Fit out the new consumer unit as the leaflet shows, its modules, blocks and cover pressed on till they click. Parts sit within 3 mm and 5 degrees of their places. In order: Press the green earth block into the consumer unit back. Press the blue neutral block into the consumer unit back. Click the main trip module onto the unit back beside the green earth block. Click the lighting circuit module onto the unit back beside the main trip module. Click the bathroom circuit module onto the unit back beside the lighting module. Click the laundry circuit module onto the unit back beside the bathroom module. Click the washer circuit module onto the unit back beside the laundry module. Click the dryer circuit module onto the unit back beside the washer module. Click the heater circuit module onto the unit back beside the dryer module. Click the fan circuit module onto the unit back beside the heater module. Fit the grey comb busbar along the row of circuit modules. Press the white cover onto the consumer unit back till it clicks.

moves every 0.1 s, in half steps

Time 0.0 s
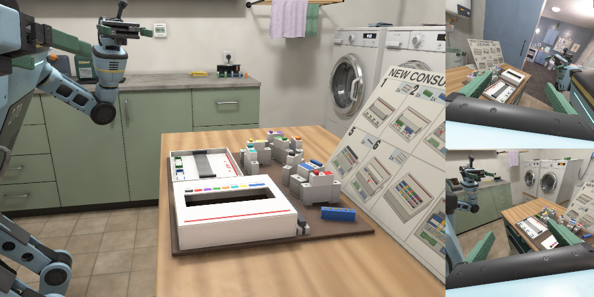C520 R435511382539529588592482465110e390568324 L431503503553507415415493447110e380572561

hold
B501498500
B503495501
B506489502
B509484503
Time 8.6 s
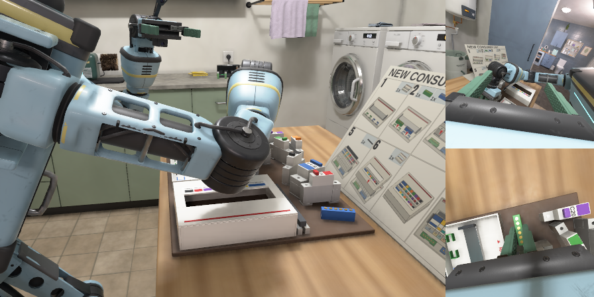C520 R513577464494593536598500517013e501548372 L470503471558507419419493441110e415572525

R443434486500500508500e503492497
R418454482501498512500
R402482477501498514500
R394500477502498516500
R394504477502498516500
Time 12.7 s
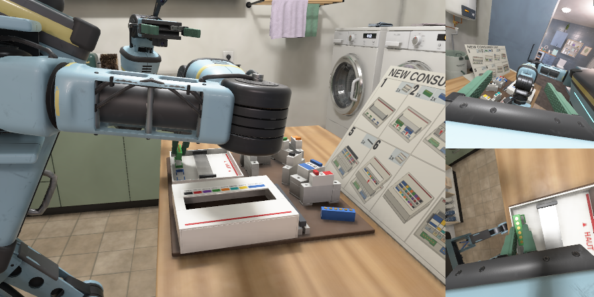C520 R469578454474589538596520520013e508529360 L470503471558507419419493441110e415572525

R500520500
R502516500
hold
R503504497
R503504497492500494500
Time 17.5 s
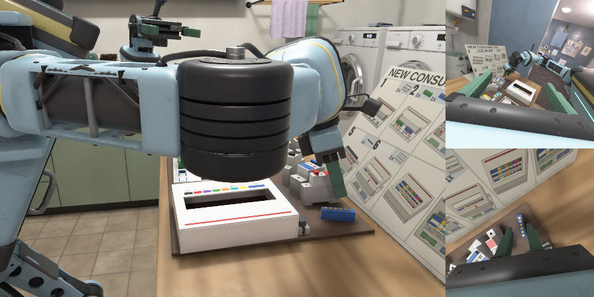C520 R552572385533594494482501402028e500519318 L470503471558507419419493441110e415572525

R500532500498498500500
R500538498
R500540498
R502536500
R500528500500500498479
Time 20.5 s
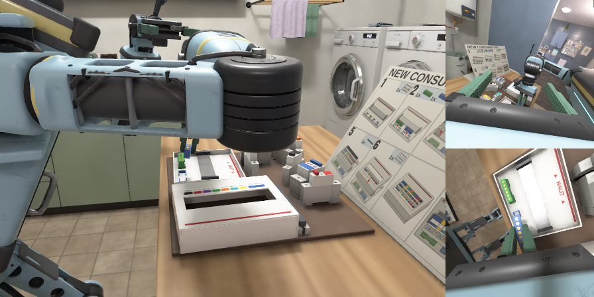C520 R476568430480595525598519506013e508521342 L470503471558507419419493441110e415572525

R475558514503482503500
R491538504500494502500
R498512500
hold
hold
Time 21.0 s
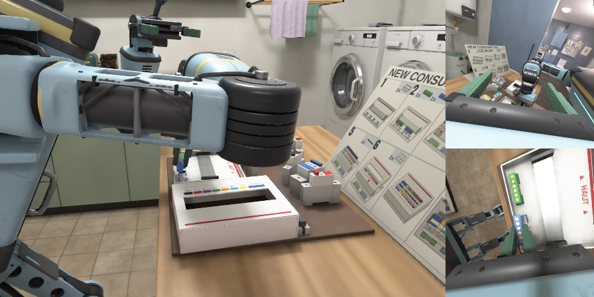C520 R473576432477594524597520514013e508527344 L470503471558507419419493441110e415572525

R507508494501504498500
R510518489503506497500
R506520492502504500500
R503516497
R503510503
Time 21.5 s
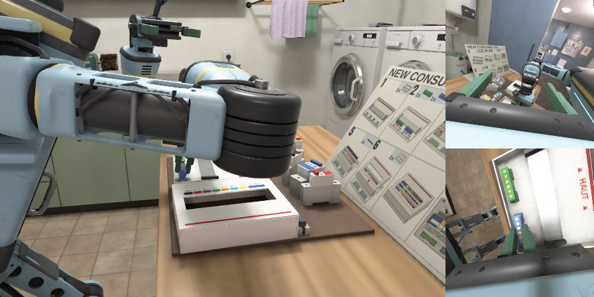C520 R474580430478594526597519512013e507529342 L470503471558507419419493441110e415572525

R503504505
R502502501509500494500
R500504500516500488500
R500506498512498481500
R498506499507498476500e502490501
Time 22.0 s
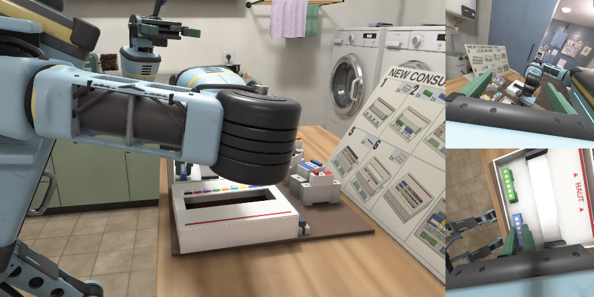C520 R475582430489594533599507514013e507530339 L470503471558507419419493441110e415572525

R498506500503498479500
R498508500501500487500
R500510498501500496500
R500516498
R500520498
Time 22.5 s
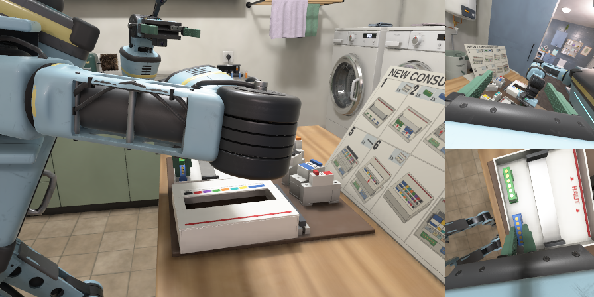C520 R474582430496593536599498514013e507529340 L470503471558507419419493441110e415572525

R500522498
R500522500
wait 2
R500514498
R500506498498500500510
R500504498498500500504
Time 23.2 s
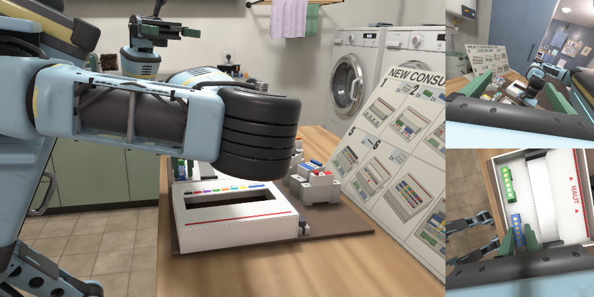C520 R475583430496594535599498514023e507529340 L470503471558507419419493441110e415572525

R498498500
R498488500
R502478500500502498500
R510462498500510498500
R522448497500524500500
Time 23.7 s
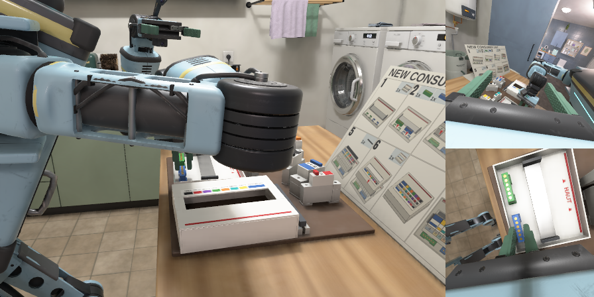C520 R476576430499594535600498509017e507527340 L470503471558507419419493441110e415572525

R545458492500546502500e499470486
R563478487500566502540e498480482
R571486486500574500540e498490490
R570488484500576500540e499492494
R570488484502576500527e500492498
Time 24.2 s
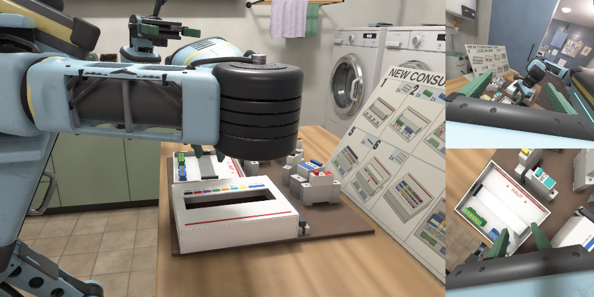C520 R491571427517594531589499454047e507522337 L470503471558507419419493441110e415572525

R568486482502576500500e501492504
R568486482500576500500e503492512
R568488482500574500500e503492514
R565490481500574500500e503492514
R565488481500576500500
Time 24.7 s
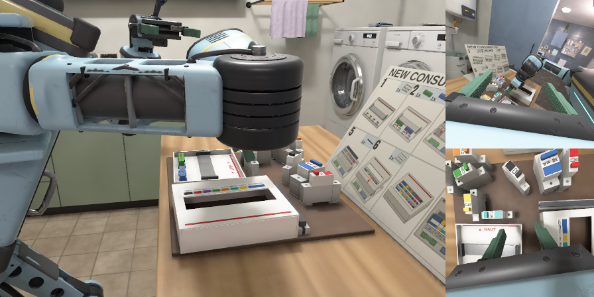C520 R512567421534594510529500404059e507520339 L470503471558507419419493441110e415572525

R565488481500576498500
R563490479500576500500
R561488482500574500500
R561490482500574500500e504478526
R561490480500574500500e502458526
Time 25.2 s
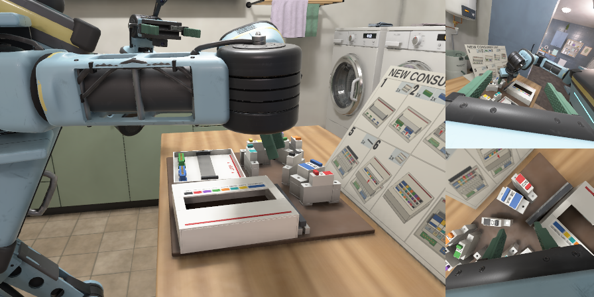C520 R530564416532594486458500409059e508517346 L470503471558507419419493441110e415572525

R561488480500576500500e500458529
R559488482500576500500e499456539
R556494483498572500500e499472539
R544504488500556500500e501496533
R529524491500536500500e503516522
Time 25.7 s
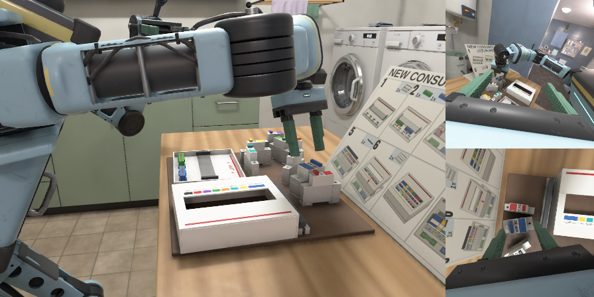C520 R544564411516594470412499452059e508509355 L470503471558507419419493441110e415572525

R516514496500518498500e501508512
hold
hold
hold
R502514500
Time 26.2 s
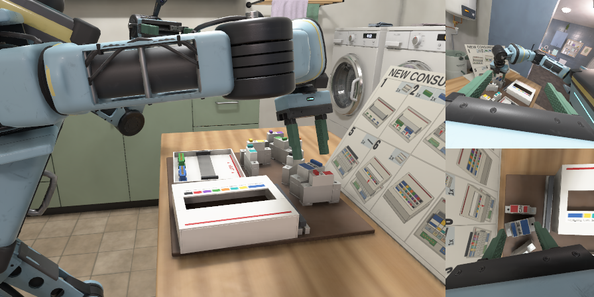C520 R545565411516594469410500456059e508510357 L470503471558507419419493441110e415572525

R502528501502498500500
R500532502
R500528500
R500524500
R500520500500500500476
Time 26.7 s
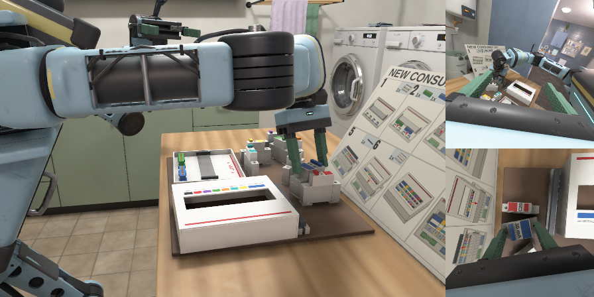C520 R545573411516594469411501455059e509514356 L470503471558507419419493441110e415572525

R500512500
hold
hold
R500496500
R500478500
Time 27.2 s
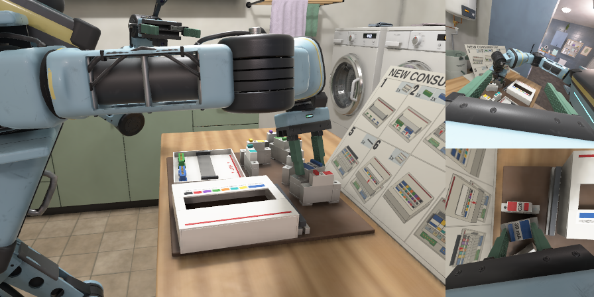C520 R545573411516594469411500455044e509515356 L470503471558507419419493441110e415572525

R500452500
R497420503500496500500
R492402508500488500500e492432500
R476410520498466500500e489430498
R458434532496442501500e490454494
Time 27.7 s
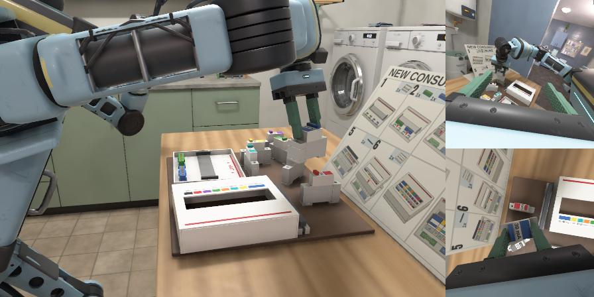C520 R541552414521594472421500439044e507502356 L470503471558507419419493441110e415572525

R450468540496428501500e494474491
R446496543497422503500e498492490
R447504545497422503500e498494492
R445504546498422500500
R443504548498420500500
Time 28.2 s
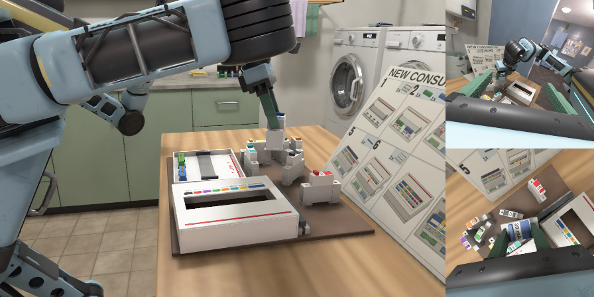C520 R526551427535593491484497401044e506499354 L470503471558507419419493441110e415572525

R441506547497420503500
R443506546496422501500
R441504548498422500500
R439504547498422500500
R439504547498422499500
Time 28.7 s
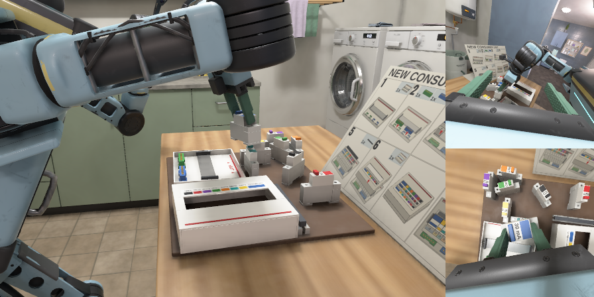C520 R510552440532593515556494417044e507501356 L470503471558507419419493441110e415572525

R439504547497420497500
R437504547499420496500
R437504547500420498500
R437506545498422499500
R437514545498422499500
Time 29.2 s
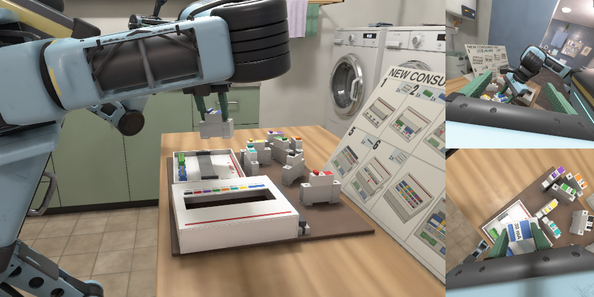C520 R492554453516593532597490480044e507505361 L470503471558507419419493441110e415572525

R440526541498424499500
R459548528500448498500e501530522
R479562515502472500500e502534510
R491542504500488500500
R498514499
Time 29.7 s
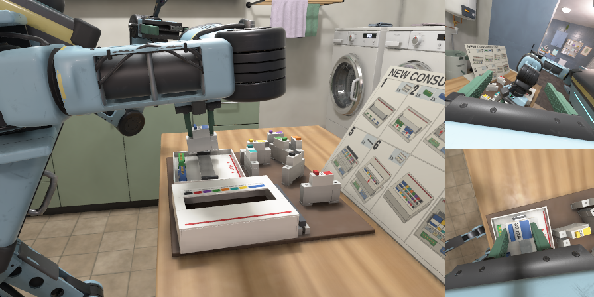C520 R484566458505593535598489514044e508513366 L470503471558507419419493441110e415572525

hold
hold
R498508500
R499516502502500500500
R499518502
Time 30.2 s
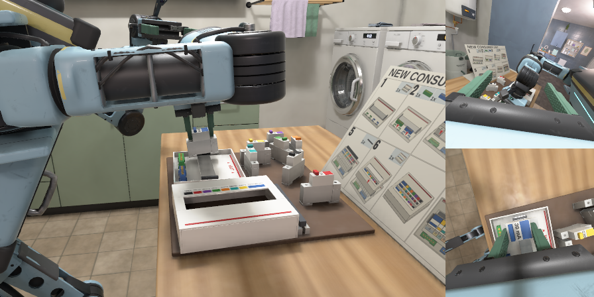C520 R484568459505593536598489514044e508514367 L470503471558507419419493441110e415572525

R500514500
R500512500
R500508500
R502504501500500502500
R505504503499500504500
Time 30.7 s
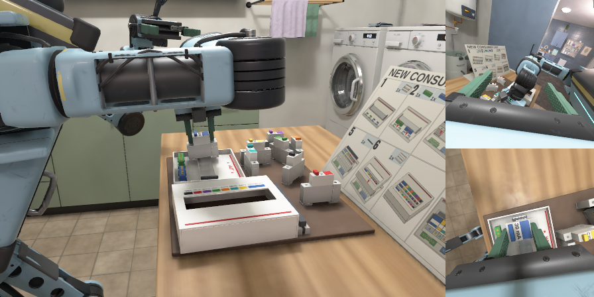C520 R484570459504593536598490514044e508516367 L470503471558507419419493441110e415572525

R509506502499500513500
R511508502498500517500
R507510503499500513500
R502514501499502502500
R502518501
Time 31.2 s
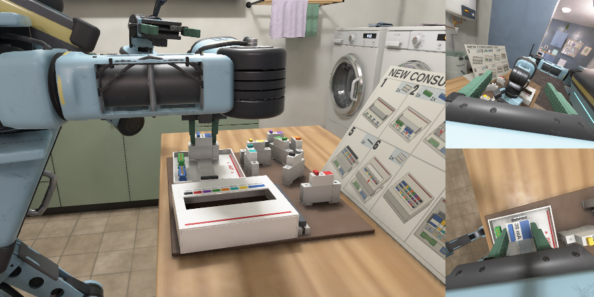C520 R485571459495594534599500514044e508518366 L470503471558507419419493441110e415572525

R502520501
R502518501498500500500
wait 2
R502508501
R502502500500500498510
R502498500
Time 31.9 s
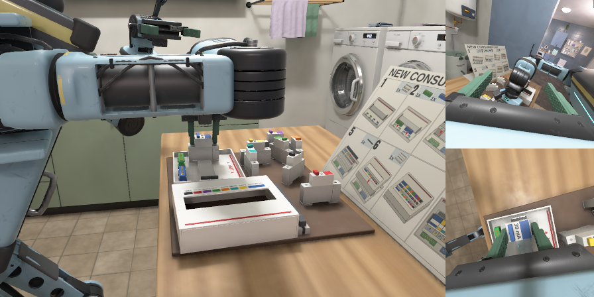C520 R486572459496594534599499514054e508519366 L470503471558507419419493441110e415572525

R500494500
R498478500
R500464500
R508446498
R519438495e499464494
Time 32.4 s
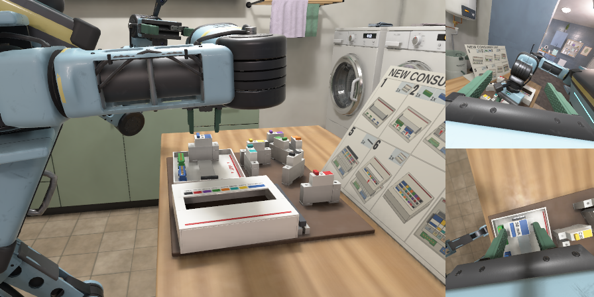C520 R487562459496594534599499514054e508515366 L470503471558507419419493441110e415572525

R549464489500498500500e501482479
R576500484500496502505e503506470
R588518482500496502500
R590518481500496500500
R584518483502496500500
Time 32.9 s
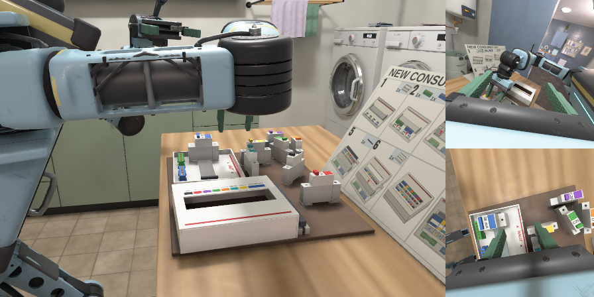C520 R508563455494594534598500517059e509515359 L470503471558507419419493441110e415572525

R578516484502496500500
R559512488
R539508493
R518504496500500500500
hold
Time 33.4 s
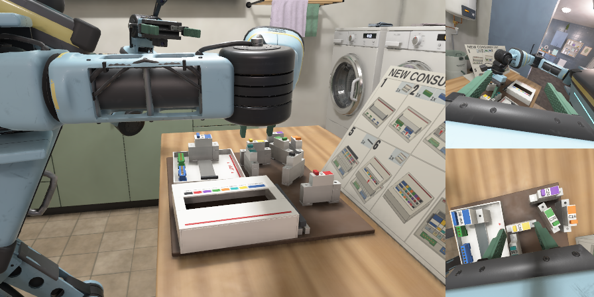C520 R520565452493594535598500519059e509518357 L470503471558507419419493441110e415572525

R500500500
hold
R500502500
R502514500
R502526500500500498500
R502528501
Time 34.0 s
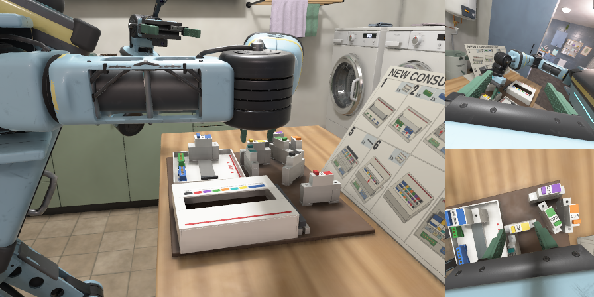C520 R520569452494594534598499519059e509519357 L470503471558507419419493441110e415572525

R500526502
R500522500
R500518500
R500512500
hold
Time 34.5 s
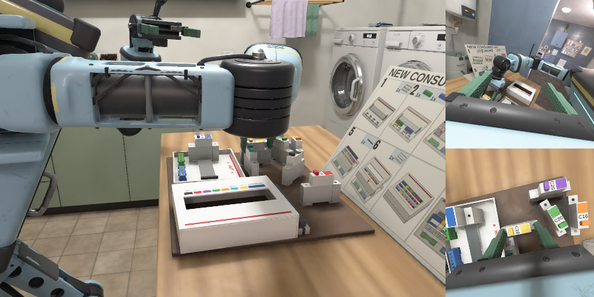C520 R520574452494594534598499519059e509522358 L470503471558507419419493441110e415572525

hold
R500498500500500500476
hold
hold
hold
R500498500
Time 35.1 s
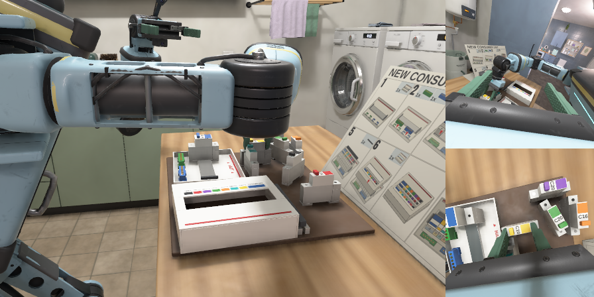C520 R520574452494594534598499519044e509522358 L470503471558507419419493441110e415572525

R500478500
R500452500
R493424497
R483412496500500498500e499450494
R448440489501502496500e498458484
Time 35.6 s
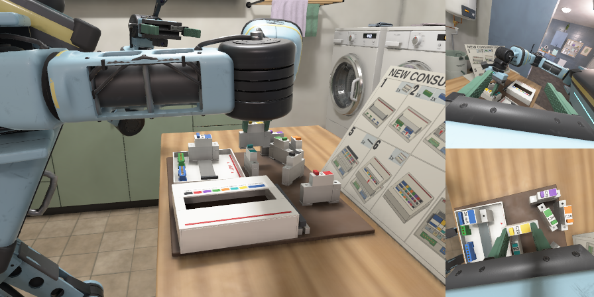C520 R518559452495594535598498519044e509514357 L470503471558507419419493441110e415572525

R416480483501504494500
R401506480500504492500
R399516480502504491500
R402520484503502493500
R411522488501502494500
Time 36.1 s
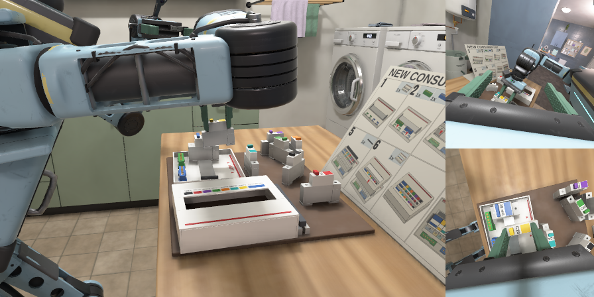C520 R493559447504593536598490515044e508511352 L470503471558507419419493441110e415572525

R444526505
R478526520e500506529
R495516515e500500516
R501504506
R500500500
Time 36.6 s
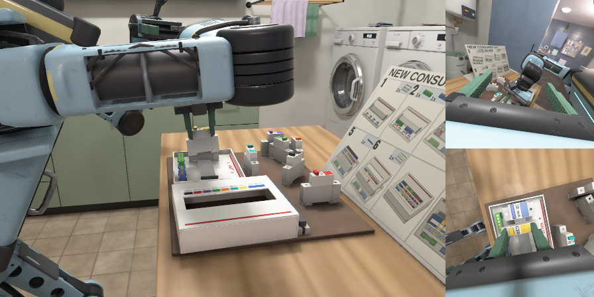C520 R485564449505593536598489515044e508512357 L470503471558507419419493441110e415572525

hold
R500500502
R499512506
R498524511
R498526511
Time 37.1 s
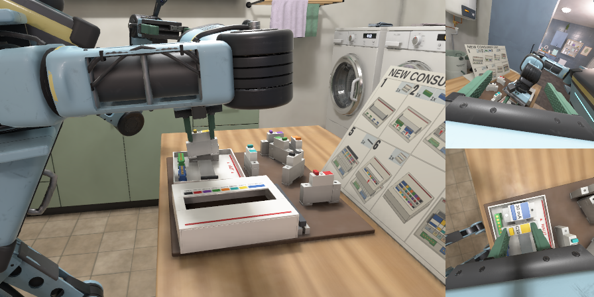C520 R485567450505593536598489515044e508514358 L470503471558507419419493441110e415572525

R499520506
R501514504
R500510502
R502506501500500502500
R505502503499502504500
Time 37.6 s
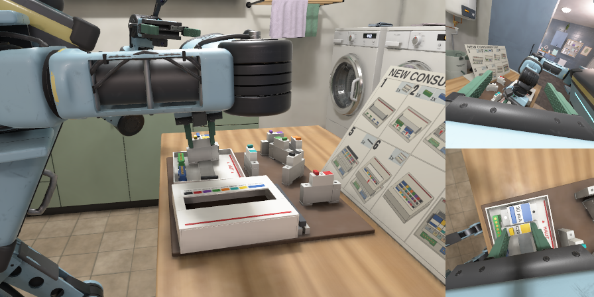C520 R485571452504593536598490515044e509516359 L470503471558507419419493441110e415572525

R509502502499500513500
R509504504498500517500
R507508503496500511500
R503514503
R500520502
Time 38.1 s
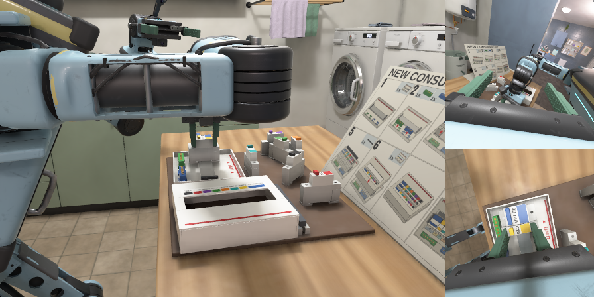C520 R486571452496594534599499515044e509518359 L470503471558507419419493441110e415572525

R500522502
R500520502499500502500
hold
hold
R500510502500500500500
R500504500500500500510
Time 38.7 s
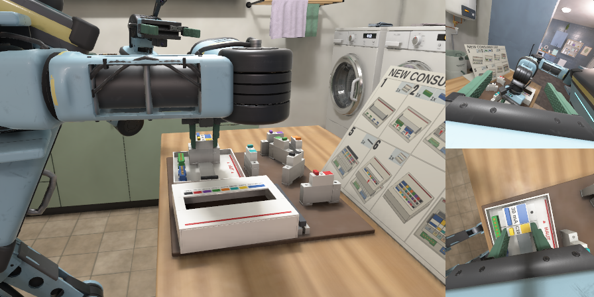C520 R486572452496594534599499515044e509519359 L470503471558507419419493441110e415572525

R500500500
R500492502
R502464500502506500500
R509440496502516500500
R526444488500538500500e498456490
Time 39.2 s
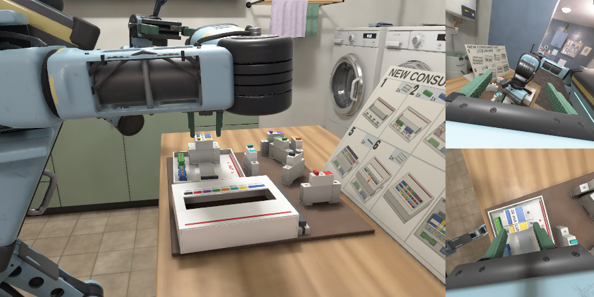C520 R488563452499594535600499505054e509515358 L470503471558507419419493441110e415572525

R541462482498560500506
R548486479500572500500
R548504477500574500500
R550512476500574500500
R550512476500574500500
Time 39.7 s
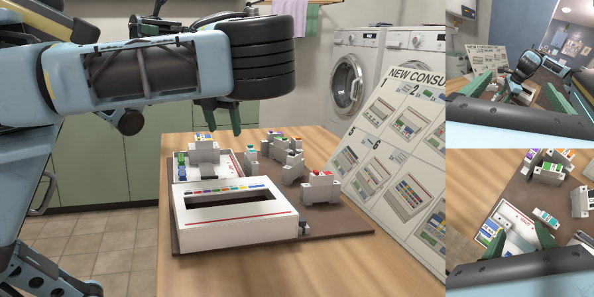C520 R501561445521594528581500441060e508510355 L470503471558507419419493441110e415572525

R547512475500576500500e499490504
R546512475498574500500
R546512475498570500500
R540510476500566500500
R531508483500552500500
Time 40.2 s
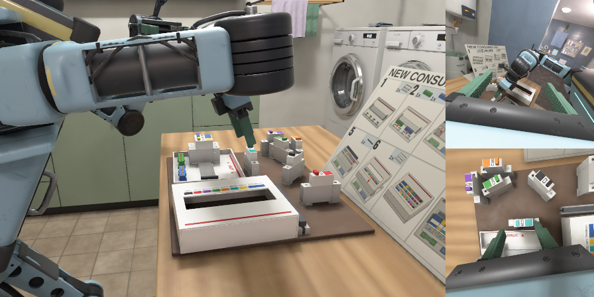C520 R513564439532594511531500405060e508509357 L470503471558507419419493441110e415572525

R520506489500532500500
R509502494500516500500
hold
R500500500
hold
R500504500
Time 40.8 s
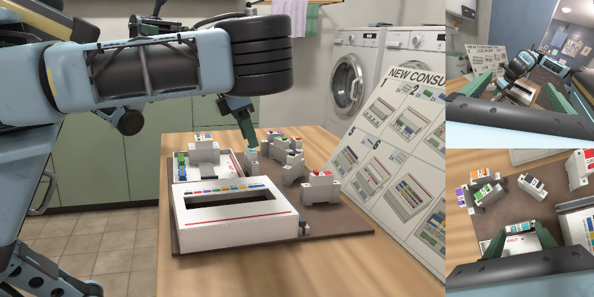C520 R515565438534594506516500401060e508509358 L470503471558507419419493441110e415572525

R498514500498498500500
R499524502
R499528502500498500500
R498526500
R500524500
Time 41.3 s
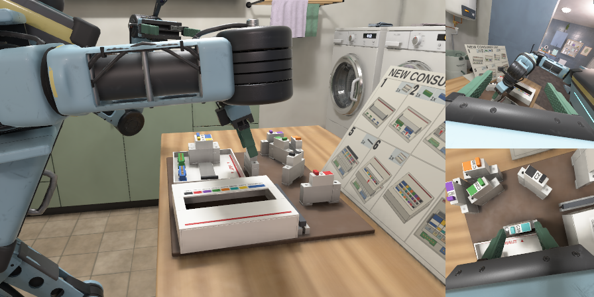C520 R515571438533594506517500402060e508513359 L470503471558507419419493441110e415572525

R500520500500500500475
R500512500
hold
hold
R500498500
R500478500500498500500
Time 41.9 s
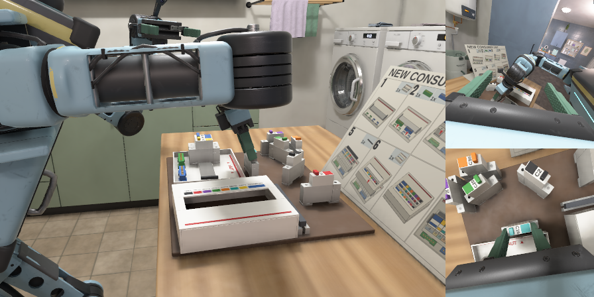C520 R515573438533594505517499402044e508514359 L470503471558507419419493441110e415572525

R496454501500494500500
R486434503500478498500e496458493
R474428504497460497500
R464450504497444497500
R458482506497436497500
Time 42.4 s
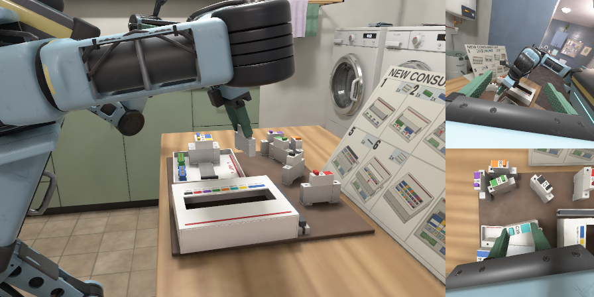C520 R511559439533594512539498408044e508506356 L470503471558507419419493441110e415572525

R457498508497432497500
R456502506497430497500
R454504507497428497500e499500480
R452504505495430497500
R452504505495430497500
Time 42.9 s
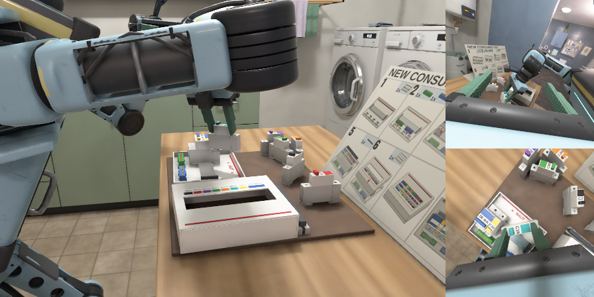C520 R497559440521593529590492458044e508506351 L470503471558507419419493441110e415572525

R454506505497430497500
R454506507497432497500
R459510509497440497500
R471518517498462499500
R487522522500484500500
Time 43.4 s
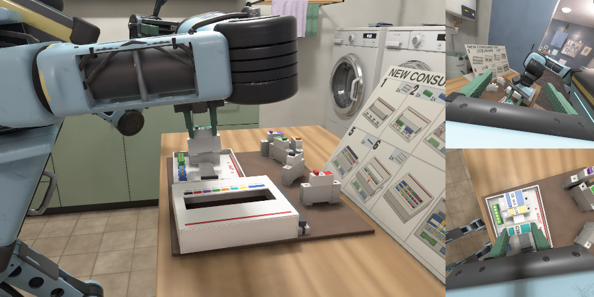C520 R486562443506594534599489513044e508510352 L470503471558507419419493441110e415572525

R495514515
Re499496506
hold
hold
R501512504
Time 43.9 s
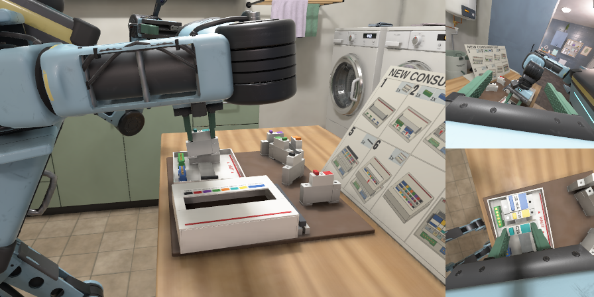C520 R485564445506594534598489514044e508511354 L470503471558507419419493441110e415572525

R502524510
R500526510
R499522506
R500514502
R500508502
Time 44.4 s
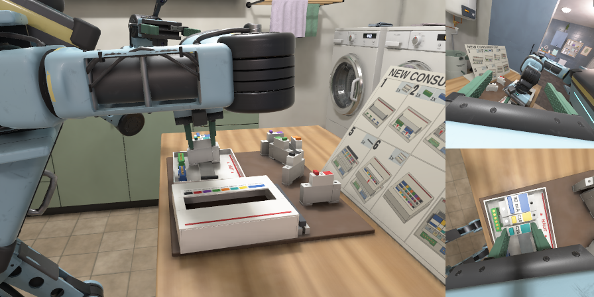C520 R485570447506594534598489514044e509514355 L470503471558507419419493441110e415572525

R502506501500500502500
R505502503501500506500
R509504502499500513500
R511506504498500517500
R507510504497502513500
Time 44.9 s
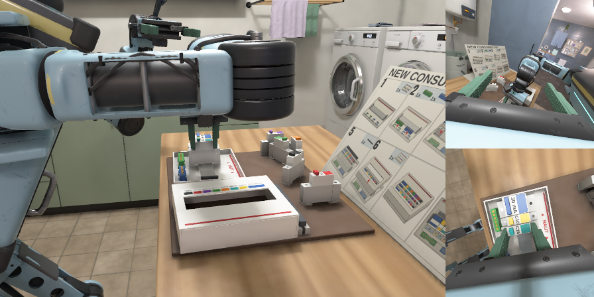C520 R487571447496594533599498515044e509517355 L470503471558507419419493441110e415572525

R503514503
R500518502
R500522502
R500520502498502500500
R500516502
